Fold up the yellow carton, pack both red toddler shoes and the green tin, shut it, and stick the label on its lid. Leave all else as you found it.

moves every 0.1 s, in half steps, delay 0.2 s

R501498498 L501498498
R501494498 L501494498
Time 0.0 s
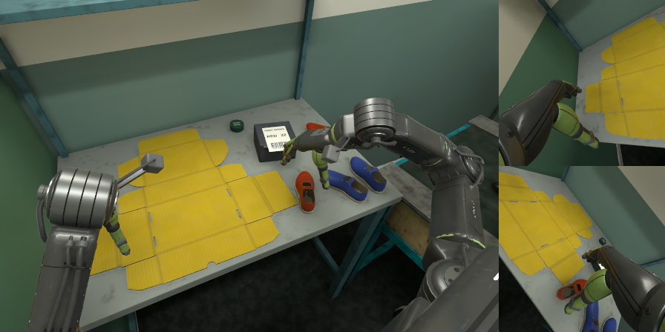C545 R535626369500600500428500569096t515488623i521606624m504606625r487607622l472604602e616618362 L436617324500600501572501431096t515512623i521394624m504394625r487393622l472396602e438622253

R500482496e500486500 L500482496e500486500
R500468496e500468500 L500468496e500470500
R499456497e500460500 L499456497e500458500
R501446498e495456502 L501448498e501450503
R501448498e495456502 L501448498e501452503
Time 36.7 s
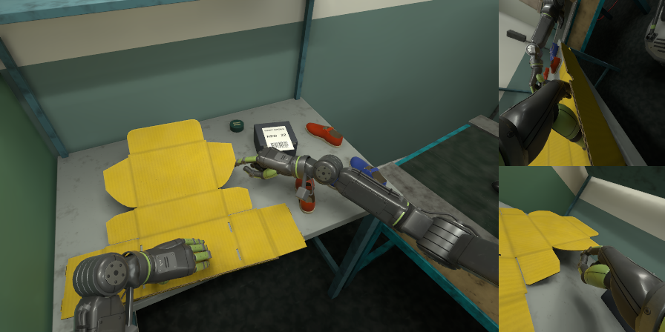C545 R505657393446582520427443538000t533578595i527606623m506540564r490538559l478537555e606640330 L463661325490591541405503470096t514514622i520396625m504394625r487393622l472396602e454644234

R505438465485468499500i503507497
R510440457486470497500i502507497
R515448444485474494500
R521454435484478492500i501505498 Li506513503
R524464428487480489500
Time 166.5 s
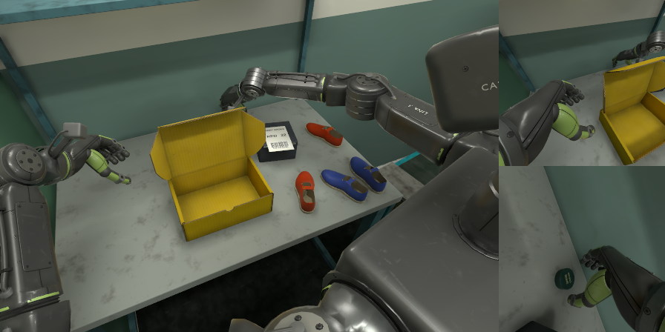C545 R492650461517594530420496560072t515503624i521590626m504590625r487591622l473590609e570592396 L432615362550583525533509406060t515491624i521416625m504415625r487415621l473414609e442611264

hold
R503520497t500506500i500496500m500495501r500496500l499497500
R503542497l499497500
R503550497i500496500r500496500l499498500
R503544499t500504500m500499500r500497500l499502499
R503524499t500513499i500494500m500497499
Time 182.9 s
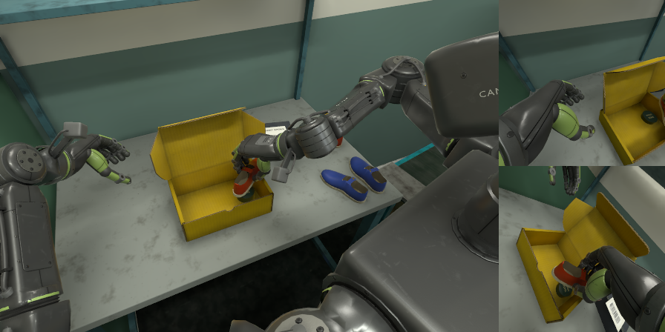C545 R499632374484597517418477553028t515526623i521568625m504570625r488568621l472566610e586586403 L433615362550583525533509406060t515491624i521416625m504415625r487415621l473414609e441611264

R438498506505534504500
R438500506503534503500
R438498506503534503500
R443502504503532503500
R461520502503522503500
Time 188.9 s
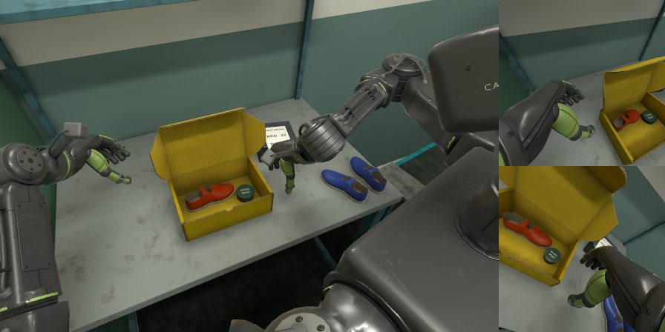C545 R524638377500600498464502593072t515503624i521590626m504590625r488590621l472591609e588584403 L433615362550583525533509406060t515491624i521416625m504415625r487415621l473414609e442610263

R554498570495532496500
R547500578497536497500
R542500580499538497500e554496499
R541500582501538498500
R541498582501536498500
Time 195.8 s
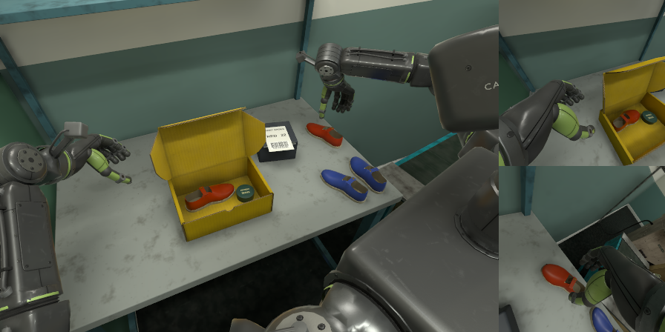C545 R568638449496600491572509568063t515508624i521586625m504586625r488586622l472589609e621584404 L433615362550583525533509406060t515491624i521416625m504415625r487415621l473414609e442610263

R505520493501502498500
R509550488503504497500
R509562488503506497500
R508560490503506497500
R505552493
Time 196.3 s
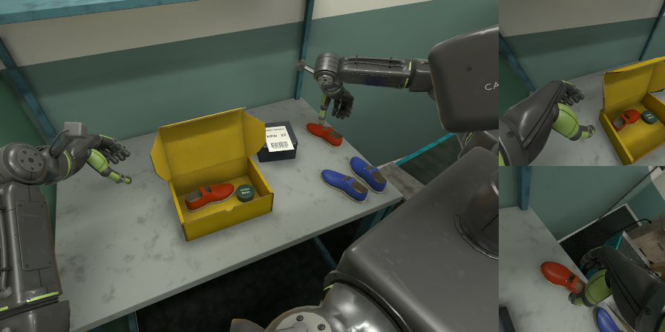C545 R569645448497600493574507567064t515507624i521586625m504586625r488586622l472589609e621587404 L433615362550583525533509406060t515491624i521416625m504415625r487415621l473414609e442610263

R501546496
R503528499
hold
hold
hold
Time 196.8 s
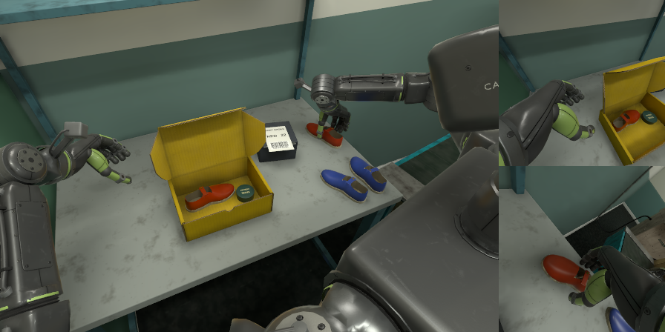C545 R570657447498600494575505566064t515507624i521586625m504586625r488586622l472589609e620593404 L433615362550583525533509406060t515491624i521416625m504415625r487415621l473414609e442610263

Rt500504500i500496500m500496500r500497500l500499500
Rt500513500i500488500m500488500r500489500l500490500
R501498498i500488500m500488500r500488500l500490500
Rt500511500i500488500m500488500r500488500l500490499
Rt500510500i500501500m500488500r500487500l500490499
Rt501500500i500499500m500498500r500494500l500493500
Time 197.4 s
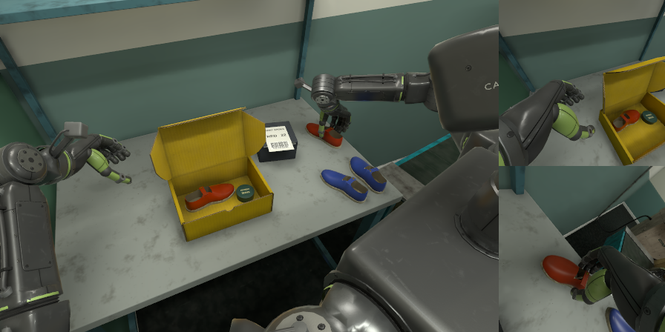C545 R570657447498600494575505566042t515518624i521576625m504575625r488576622l472579610e621593404 L433615362550583525533509406060t515491624i521416625m504415625r487415621l473414609e442610263

Rt501511498i500493499m500499499
Rt502522494i500487497m500496497r500502499
Rt502527492i500486497m500494497r500501499
Rt502525493r500498499
Rt502526492i499483496m500490497r500497499l500496500
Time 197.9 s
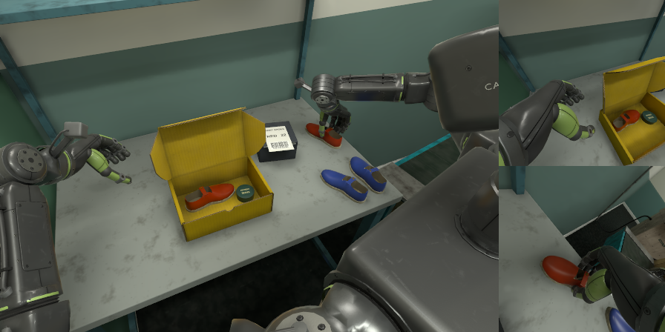C545 R570657447498600494575505566035t515522624i521573625m504572625r488569622l472571609e621593404 L433615362550583525533509406060t515491624i521416625m504415625r487415621l473414609e442610263

Ri499482496
Ri499482496m500489498r500497499l500496500
R500486500r500498500
R501470498e502482501
R501450498
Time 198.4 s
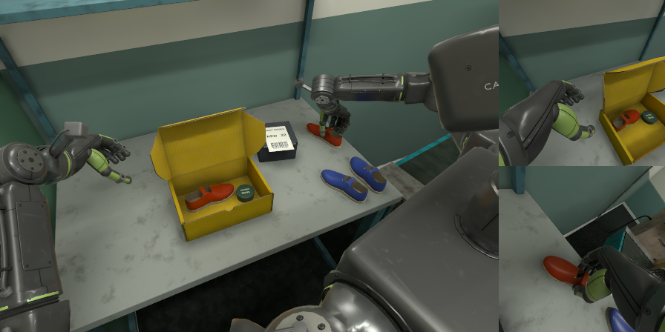C545 R570657447498600494575505566030t515525624i521571625m504569625r488567621l472567609e621593404 L433615362550583525533509406060t515491624i521416625m504415625r487415621l473414609e442610263

R503434499
R503428499
R501430498
R501452498
R503480499
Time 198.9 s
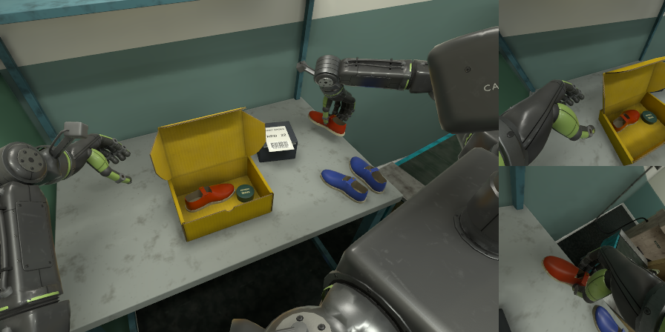C545 R570642447498600494575505566030t515525624i521570625m504569625r488567621l472567609e622587404 L433615362550583525533509406060t515491624i521416625m504415625r487415621l473414609e442611263

hold
hold
hold
Rm501492497r500498500
R493498484500494500500
R473494453498480499500
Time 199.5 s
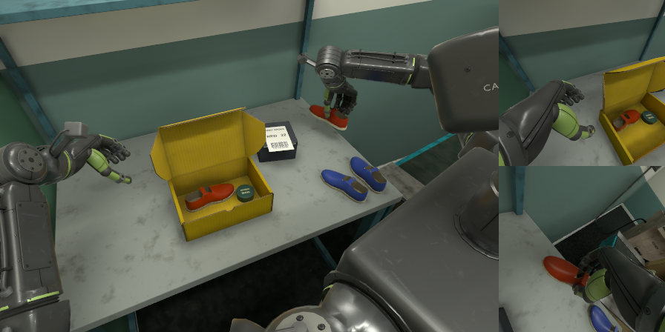C545 R570638447498600494575505566030t515525624i521570625m504569625r488567621l472567609e622585404 L433615362550583525533509406060t515491624i521416625m504415625r487415621l473414609e442611263

R456490425496468500500e496490500
R450488414495462502500
R450488414495462502500
R451490417496464500500e481490504
R453490417496464500500e475476503
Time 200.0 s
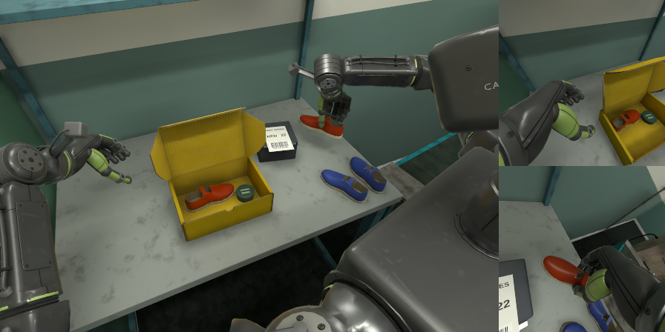C545 R560636431499600491557508582029t515525624i521570625m504569625r488566621l472567609e622584404 L433615362550583525533509406060t515491624i521416625m504415625r487415621l473414609e442610263

R451490417496462500500r500497499e469474503
R451490417495462502500
R451488415493462502500
R453490417493464502500e457474501
R453490417496464500500e451466498
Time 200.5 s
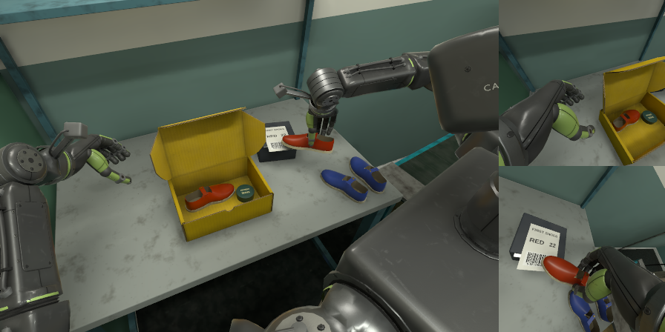C545 R546634408502599487525512596029t515525624i521570625m504569625r487566621l472567609e614579405 L433615362550583525533509406060t515491624i521416625m504415625r487415621l473414609e442611263

R452490419496464500500e445482498
R447492420495464502500e441494497
R441492426495466502500e433492491
R432492437496472500500
R419492449496476500500
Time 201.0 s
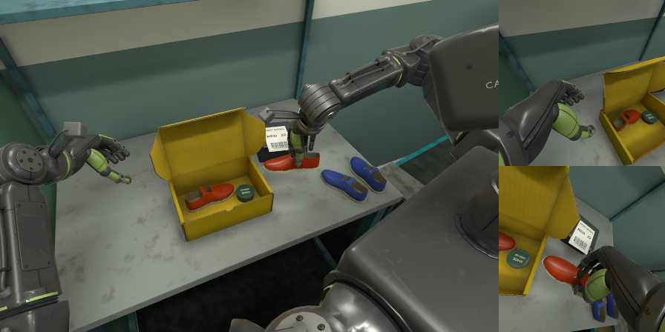C545 R531632386507599484490516598029t515525624i521570625m504569625r487565621l472567609e599574404 L433615362550583525533509406060t515491624i521416625m504415625r487415621l473414609e442610263

R406496459497478503500
R404498465497482503500
R403498467497482501500e417500466
R402498466499482502500e417498459
R401498468499482504500t501524493e424504458
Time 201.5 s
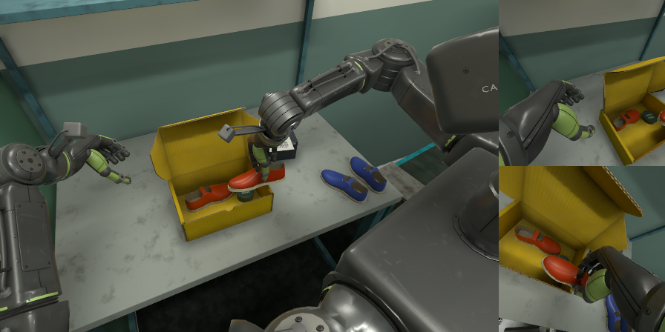C545 R506632374510598482470520593029t515525624i521570625m504569625r487565621l472567609e577574399 L433615362550583525533509406060t515491624i521416625m504415625r487415621l473414609e442611263

R411506470497484503500e430518458
R437522480499490502500e453534471
R468542490499494502500e470536482
R490558498
R502564501
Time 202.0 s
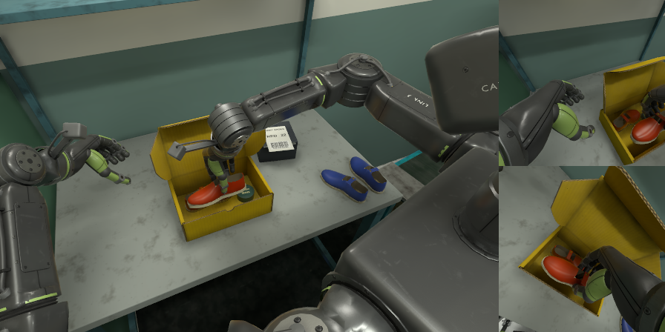C545 R483635367512598483457521588030t515525624i521570625m504569625r487565621l472567609e558578388 L432615362550583525533509406060t515491624i521416625m504415625r487415621l473414609e442610263

R504562501
R503556499
R503544499
R503528499
R502510501
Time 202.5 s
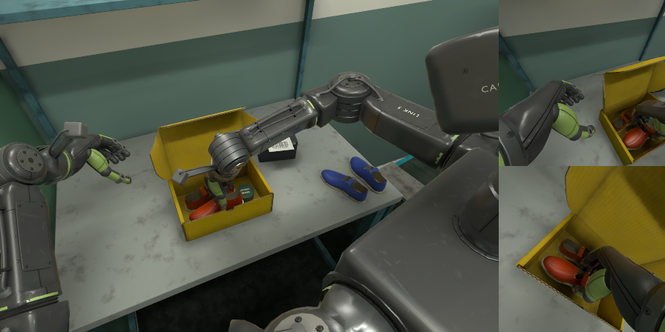C545 R483652367512598482456521587030t515525624i521570625m504569625r487565621l472567609e556588388 L433615362550583525533509406060t515491624i521416625m504415625r487415621l473414609e442611263

hold
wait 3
R504498500
hold
hold
hold
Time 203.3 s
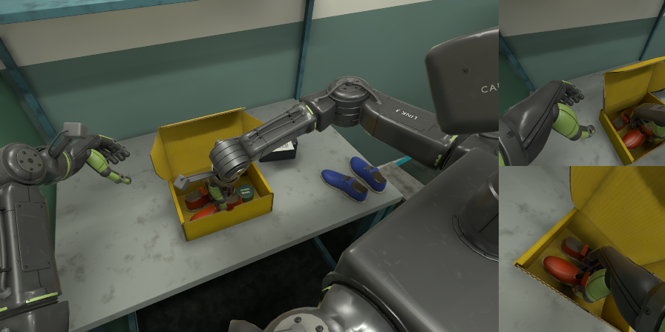C545 R483655367512598482456521587030t515525624i521570625m504569625r487565621l472567609e556590387 L433615362550583525533509406060t515491624i521416625m504415625r487415621l473414609e442611263

Rt500515496i500491498m500495498r500499500
Rt500503500i500498500m500499500r500499500
Rt500498500i500502500m500502500r500502500l500502500
Rt500497500i500504500m500504500r500504500l500504500
Rt500494500i500506500m500506500r500507500l500510500
Ri500505500m500505500r500509500l500510500
Rt500497500i500502500
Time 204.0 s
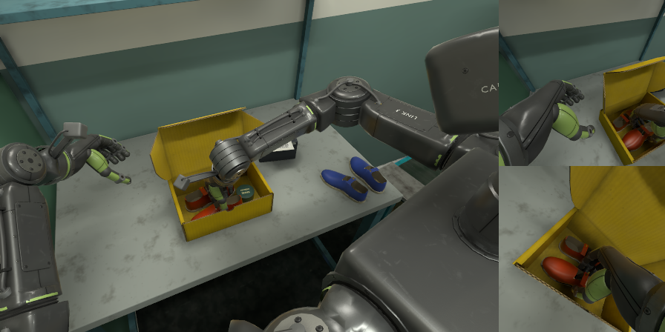C545 R483655367512598482456521587036t515521624i521573625m504572625r487568621l472569609e556590387 L433615362550583525533509406060t515491624i521416625m504415625r487415621l473414609e442611263

Ri500499500
R502492501
R503480499i500499500
R504466500
R504456500e501474503
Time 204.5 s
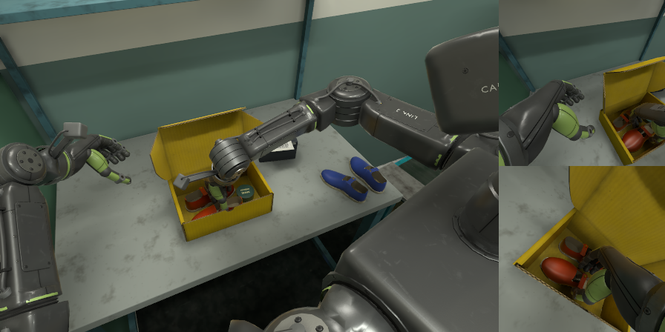C545 R483654367512598482456521588043t515518624i521576626m504576625r487576621l472578609e556590387 L433615362550583525533509406060t515491624i521416625m504415625r487415621l473414609e442611263

R504448501e502466501
R502438501
R503442499
R503466499
hold
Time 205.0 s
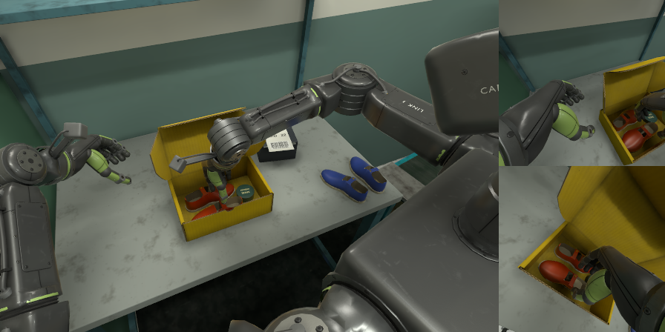C545 R483641367512598482456521588043t515518624i521576626m504576625r487576621l472578609e557583388 L433615362550583525533509406060t515491624i521416625m504415625r487415621l473414609e442611263

hold
hold
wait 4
R541480511500500511500t500498500i500503500m500502500r500503500l500503500 L493498529489500489500t500495500i500505500m500505500r500505500l499505500
R579460524500502523500 L485498561480500479500
R596452535498502527500t500498500m500502500 L492496581477502476500t500495500i500505500m500505500r500505500
